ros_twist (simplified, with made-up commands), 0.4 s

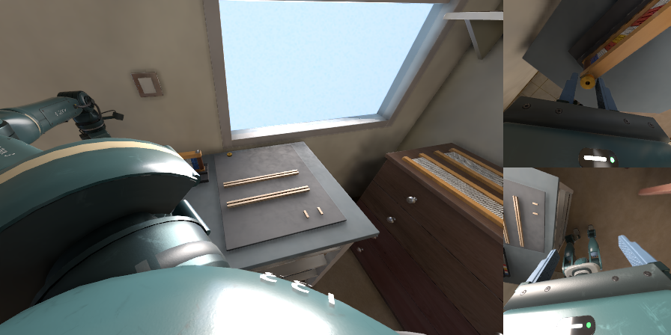R 391 -145 472, 0 0 -100, 0 -100 0, 110. L 45 781 150, -1 0 -100, 9 -100 0, 34. Base. Head 47 42. Camera 86 61 549, 51 54 -67, 73 -68 0

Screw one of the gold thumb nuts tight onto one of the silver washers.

right_twist: {linear: {x: 0.000, y: 0.000, z: 0.000}, angular: {x: 0.00, y: 0.00, z: 0.00}}
right_gripper: {position: 0.110}
left_twist: {linear: {x: 0.001, y: 0.001, z: 0.000}, angular: {x: 0.02, y: 0.01, z: 1.52}}
left_gripper: {position: 0.034}
cmd_vel: {linear: {x: 0.000, y: 0.000}, angular: {z: 0.000}}
head: {pan: 0.00, tilt: 0.00}
